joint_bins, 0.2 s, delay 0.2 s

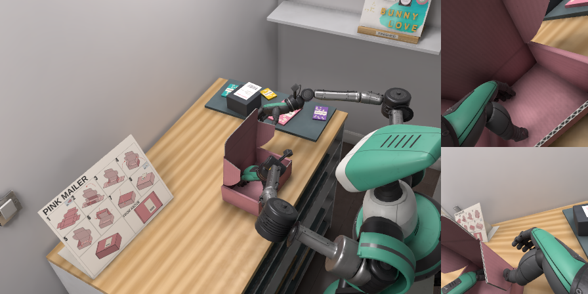R joints 38 90 -24 103 134 -33 24, 565 -315 1016, 19 86 -47, 98 -22 1, 53, tips 15 13 125, 21 81 126, 4 82 125, -13 82 121, -27 84 109. L joints 125 4 -115 91 75 -52 76, 529 -136 877, 0 -1 -100, -93 37 0, 76, tips 15 -2 125, 21 -93 126, 3 -93 124, -12 -93 121, -28 -95 107. Torso joints 174. Base. Camera 130 928 2173, 32 -65 -69, -92 -37 -8

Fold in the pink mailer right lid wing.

142 107 129 128 87 116 161 148 127 127 128 128 128 128 128 128 128 128 128 128 128 128 128 128 128 128 128 128 128 128 202 128 128 128 128 128 128 128 128 128 128 128 128 128 128 128 128 128 128 128
